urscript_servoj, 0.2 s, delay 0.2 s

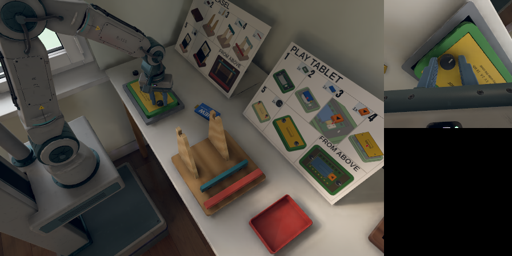R joints -3 9 0 126 0 45 -46, 429 19 806, -1 -1 -100, -76 65 0, 34. Torso joints 333. Camera 173 -568 1473, 34 49 -80, 81 -58 -2
servoj([-0.0522, 0.1617, 0.0009, 2.2011, -0.0072, 0.7883, -0.8053])
rq_move(177)
set_torso([0.333])

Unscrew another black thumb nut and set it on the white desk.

servoj([-0.1488, 0.1610, -0.1070, 2.2036, 0.0221, 0.7840, 0.1190])
